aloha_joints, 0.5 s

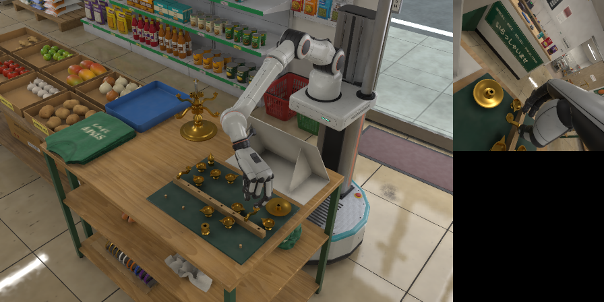R joints -5 53 65 32 64 -137, 792 208 935, 28 5 -96, -5 100 3, 29, tips 22 42 177, 34 91 178, 9 92 178, -14 57 94, -30 55 84. Torso joints 579. Base. Camera 1680 959 2041, -56 -56 -61, -70 71 -1
[-0.092, 0.933, 1.132, 0.554, 1.118, -2.399, 0.21, 0.022, 0.042, 0.177, 0.034, 0.091, 0.178, 0.009, 0.092, 0.178, -0.014, 0.057, 0.094, -0.030, 0.055, 0.084, 0.579, 0.000, 0.000, 0.000]

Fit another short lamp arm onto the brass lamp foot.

[-0.094, 1.003, 1.082, 0.570, 1.101, -2.410, 0.17, 0.022, 0.044, 0.177, 0.034, 0.092, 0.178, 0.009, 0.090, 0.178, -0.014, 0.058, 0.093, -0.030, 0.055, 0.084, 0.579, 0.000, 0.000, 0.000]
